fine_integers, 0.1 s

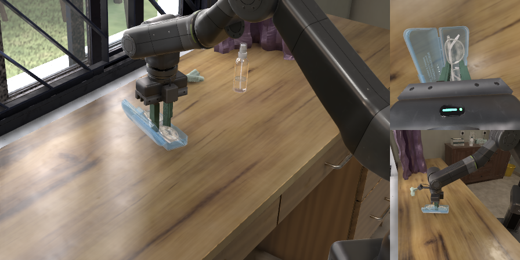R 415 -585 25, 0 0 -100, -91 -42 0, 20. Camera 588 720 768, -17 -85 -50, -99 17 4
41492,-58457,2521,26448,-16914,14,2030

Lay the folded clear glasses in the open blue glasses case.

41527,-58442,2504,26445,-16912,23,2630
